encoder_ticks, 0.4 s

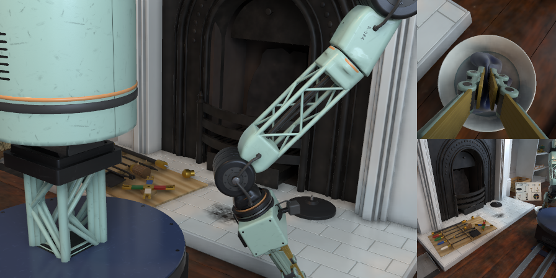R joints 53 108 114 0 -73 -171, 332 -395 127, 31 -40 -86, -87 -49 -9, 9. Torso joints 9. Base. Camera -618 -772 794, 79 54 -30, 57 -82 3
2650,3273,3348,2043,1220,105,9,9,0,0,2048

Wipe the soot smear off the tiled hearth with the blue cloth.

2649,3227,3423,2044,1189,108,6,9,0,0,2048
